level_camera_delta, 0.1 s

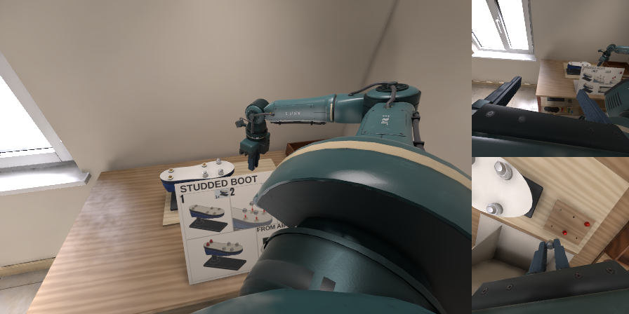R 63 447 525, -1 100 1, 63 0 78, 15. L -374 32 -198, -15 45 88, 99 13 11, 110. Base. Head -54 38. Camera 633, 0 62 79, 100 0 0

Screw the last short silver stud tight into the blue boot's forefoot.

R470477506500445499485 L500500500 B500500500
